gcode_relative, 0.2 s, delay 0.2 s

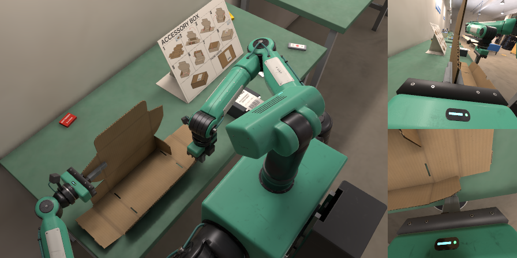R 369 -125 903, 0 0 -100, -1 -100 0, 0. L 563 157 1016, -1 -100 0, -100 1 -1, 3. Base. Camera -57 426 2017, 38 -46 -80, -77 -64 0

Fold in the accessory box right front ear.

T1 G91 G1 X15.4 Y17.3 Z7.8
T2 G91 G1 X0.0 Y0.0 Z0.0 A0.0 B0.0 C0.0 S0.0
